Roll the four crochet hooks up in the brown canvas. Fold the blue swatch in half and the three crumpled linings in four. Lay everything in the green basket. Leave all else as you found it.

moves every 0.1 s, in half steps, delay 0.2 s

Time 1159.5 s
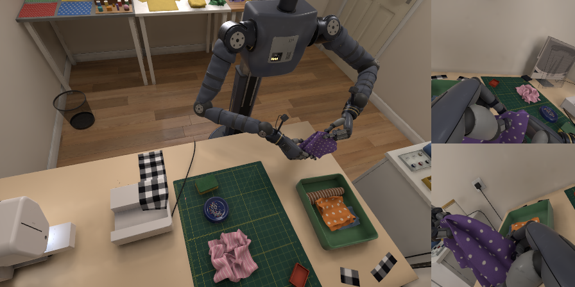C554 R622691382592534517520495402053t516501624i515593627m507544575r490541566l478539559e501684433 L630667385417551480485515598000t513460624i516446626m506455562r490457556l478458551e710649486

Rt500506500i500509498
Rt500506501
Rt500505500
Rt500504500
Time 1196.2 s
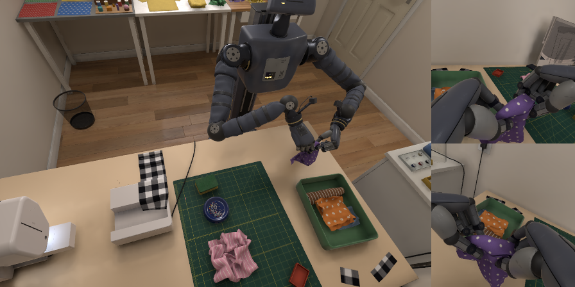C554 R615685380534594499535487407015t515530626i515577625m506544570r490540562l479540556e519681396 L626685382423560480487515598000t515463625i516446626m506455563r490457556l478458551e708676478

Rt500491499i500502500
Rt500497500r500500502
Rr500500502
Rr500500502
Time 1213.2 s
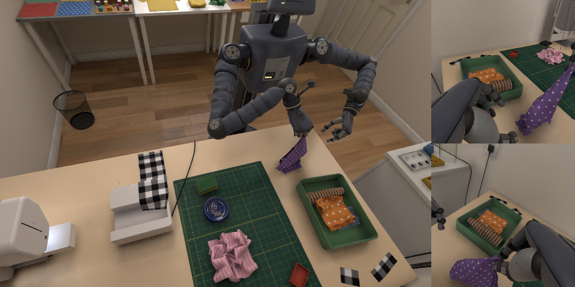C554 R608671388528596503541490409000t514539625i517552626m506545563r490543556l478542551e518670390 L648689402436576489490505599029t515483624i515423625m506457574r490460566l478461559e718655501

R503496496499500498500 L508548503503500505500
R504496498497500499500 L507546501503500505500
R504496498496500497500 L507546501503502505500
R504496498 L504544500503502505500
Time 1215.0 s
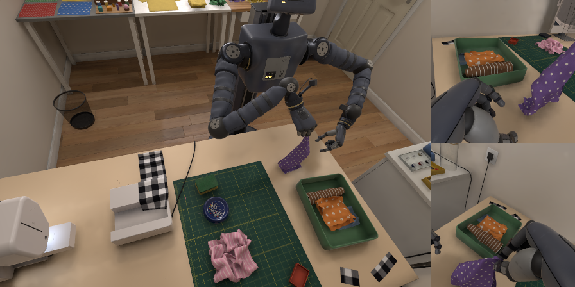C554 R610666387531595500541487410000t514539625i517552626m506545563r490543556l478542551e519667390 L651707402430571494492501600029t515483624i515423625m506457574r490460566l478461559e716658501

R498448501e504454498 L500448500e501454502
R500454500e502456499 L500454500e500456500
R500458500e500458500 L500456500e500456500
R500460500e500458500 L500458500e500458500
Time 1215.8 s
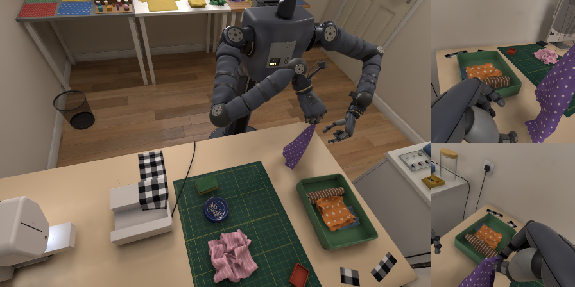C554 R610647387531595500541487410000t514539625i517552626m506545563r490543556l478542551e519648390 L651687402430571494492501600029t515483624i515423625m506457574r490460566l478461559e716639501

L500494500
hold
R500500500
hold
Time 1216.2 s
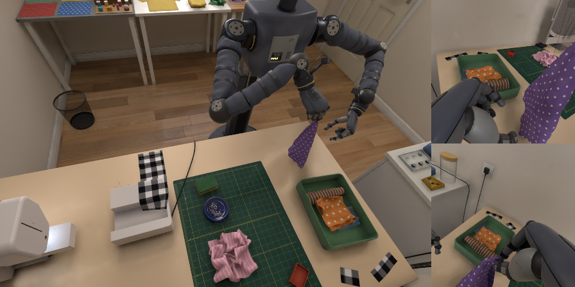C554 R610645387531595500541487410000t514539625i517552626m506545563r490543556l478542551e518645390 L651685403430571494492501600029t515483624i515423625m506457574r490460566l478461559e716635501

hold
hold
hold
hold
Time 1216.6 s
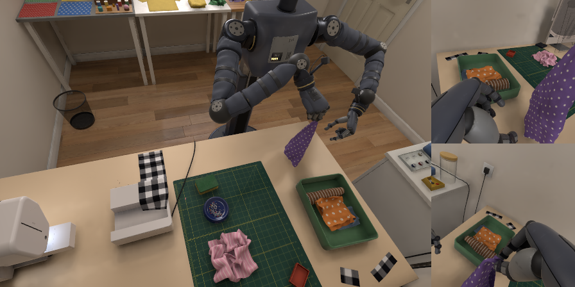C554 R610645387531595500541487410000t514539625i517552626m506545563r490543556l478542551e519645390 L651685403430571494492501600029t515483624i515423625m506457574r490460566l478461559e716635501

hold
hold
hold
hold
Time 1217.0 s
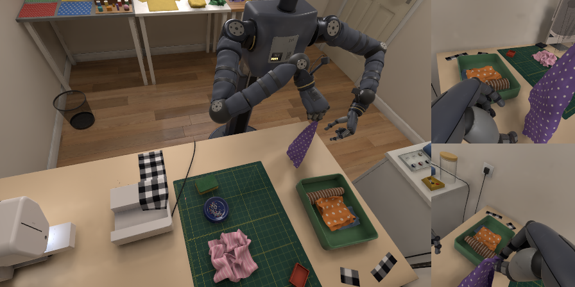C554 R610645387531595500541487410000t514539625i517552626m506545563r490543556l478542551e519645390 L651685402430571494492501600029t515483624i515423625m506457574r490460566l478461559e716635501

hold
R502500499 L497500504499502498500t500497500i500502500
R504498498 L497500506495506496500t501491499i501509499m500500498r500500498l501500499
R507498496 L494498510494508492500t500497500i500503500m500499500r499500500l501500500
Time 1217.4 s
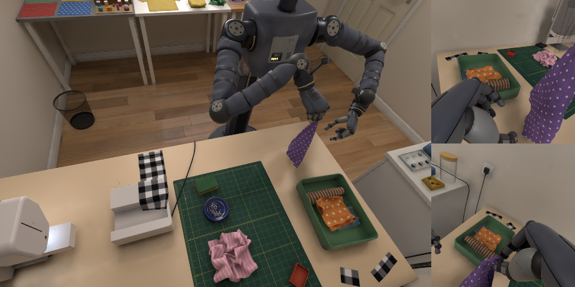C554 R610645387531595500541487410000t514539625i517552626m506545563r490543556l478542551e519645390 L651685403431572494492501600028t515483624i515423625m506457574r490460566l478461559e716635501

R509498495 L493498513493510486500t501491499i501509499m500500498r500500498l500500499
R511498494 L490498514491514482500t500503501i500497501m500500501r500500501l500500501
R511498492497500499500 L488498515490516480500
R513498491 L486496516488516481500
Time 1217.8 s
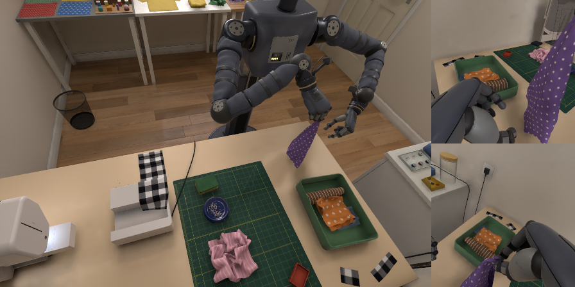C554 R612644386531595500541487410000t514539625i517552626m506545563r490543556l478542551e520644390 L650685405437578495501507600017t516476624i516431625m506457573r490460565l479461558e716634502

R514496493 L486498516487516480500
R515496494 L486498516489516479500
R514496493 L485498515489518479500
R513498491499500498500 L485498510487518480500
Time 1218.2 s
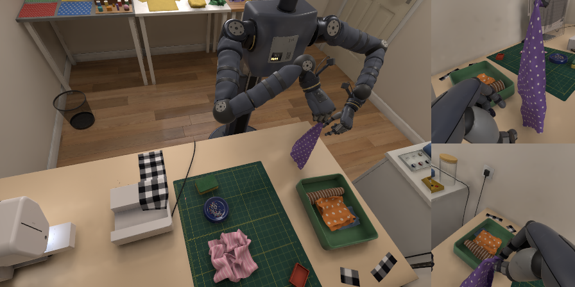C554 R615644384531595499542486410000t514539625i517552626m506545563r490543556l478542551e523644389 L647685409449586494514515598024t515480625i515426626m506457574r490460566l479461559e717633502

R514498493 L484498508488516481500
R514498493 L483498507490516480500
R514496493497500499500 L483498507489516479500
R513496491 L486500503487516480500
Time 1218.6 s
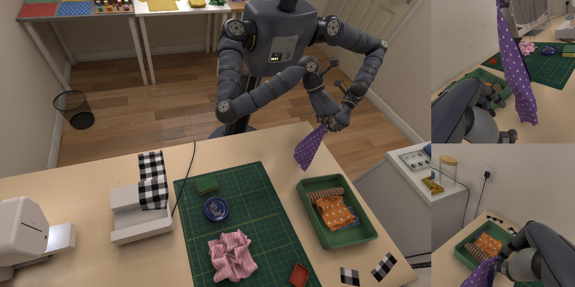C554 R618643382532595499541485410000t514539625i517552626m506545563r490543556l478542551e525644389 L644684411461592492529520594024t515480625i515426626m506457574r490460566l479461559e717634501

R514498493 L485500501485516481500
R514498493 L484500499485516481500
R514498493 L482500500485516481500
R511496492 L480500501485516481500
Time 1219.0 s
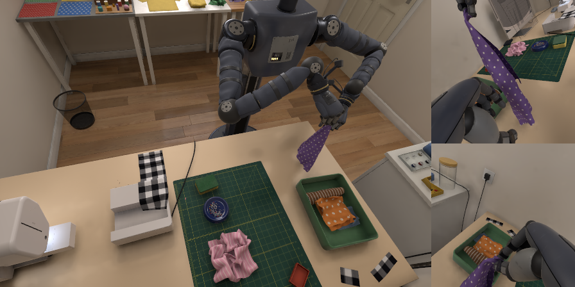C554 R622643381532595498542484410000t514539625i517552626m506545563r490543556l478542551e528643389 L642685411474596486543524587024t515480625i515426626m506457574r490460566l479461559e716636499

R512496494497500499500 L479502499484516481500
R512498494 L477502499486516482500
R511498494 L477502499486516482500
R507498496 L477502499484516481500
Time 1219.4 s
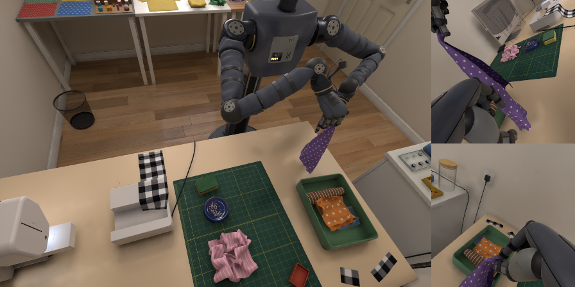C554 R624642379532595497541483411000t514539625i517552626m506545563r490543556l478542551e530642388 L638685410486596478557527578024t515480625i515426626m506457574r490460566l479461559e715640496

R504498498 L477504499484516481500
R502500499 L474504498485516481500
L476504497485514481500
L476504497485514481500
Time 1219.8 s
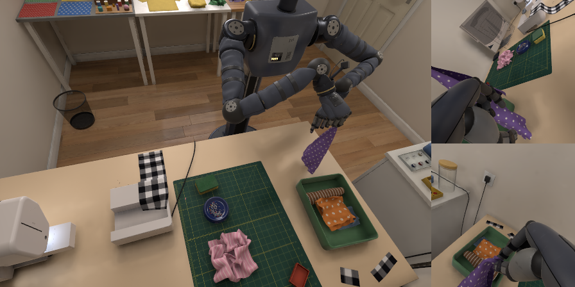C554 R625642378532595497541483411000t514539625i517552626m506545563r490543556l478542551e531642388 L634686410494595469568527569024t515480625i515426626m506457574r490460566l479461559e714643494

L474504498485516481500
L474504498485516481500
L476506497484516481500
L477506494485516481500
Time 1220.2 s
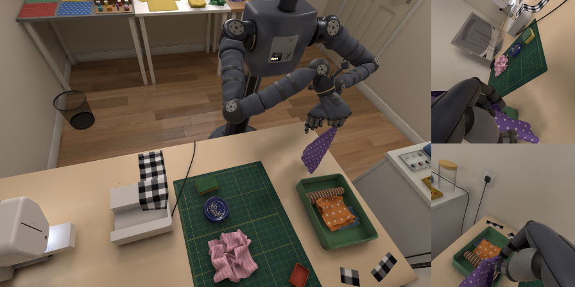C554 R626642378532595497541483411000t514539625i517552626m506545563r490543556l478542551e531642388 L628687409505590457580522556024t515480625i515426626m506457574r490460566l479461559e710649488

L476506492485516481500
L477506490485514481500
L476508485485514481500
L477510482485516481500
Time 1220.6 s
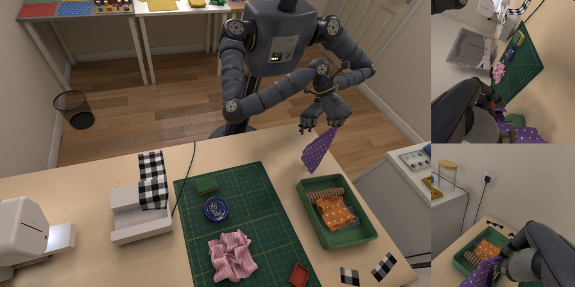C554 R626642378532595497541483411000t514539625i517552626m506545563r490543556l478542551e531642388 L623688407512583446588516544024t515480625i515426626m506457574r490460566l479461559e707654484

L477508478485516481500
L478508475485514481500
L480510474487514480500
L481510476488514481500
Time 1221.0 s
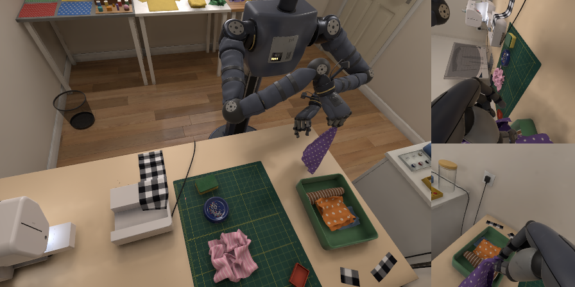C554 R626642378532595497541483411000t514539625i517552626m506545563r490543556l478542551e531642388 L618689401517575436594507533024t515480625i515426626m506457574r490460566l479461559e703658477

L483508480488512486500
L488506486493508490500
L493502490495504494500
hold
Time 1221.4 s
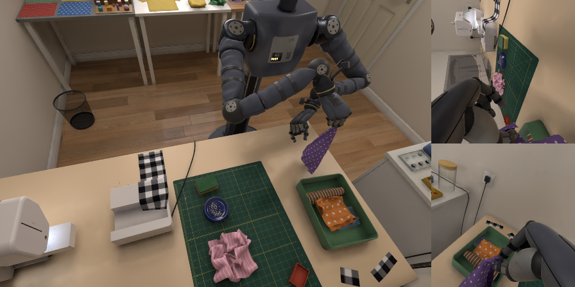C554 R625642378532595497541483411000t514539625i517552626m506545563r490543556l478542551e531642388 L615691397519567429597498524024t515480625i515426626m506457574r490460566l479461559e700659472

hold
L500500500500502500500
hold
L500500500500500500500
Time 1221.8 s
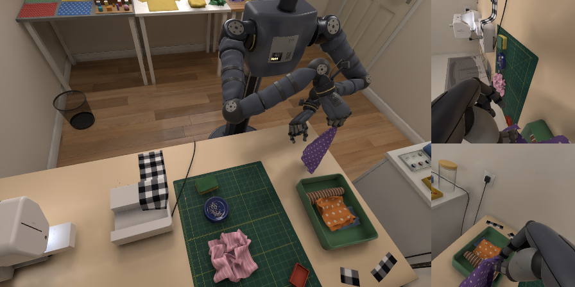C554 R626642378532595497541483411000t514539625i517552626m506545563r490543556l478542551e531642388 L615691396519566427597497523024t515480625i515426626m506457574r490460566l479461559e700660471

Lt500496500i500504500
L499500498t500493499i500505499
L502502495501502497500t500496500i500504500
L503504489502504495500t500494499i500506499
L503506485502506495500t501489498i501511498m500500497r500500497l500500498
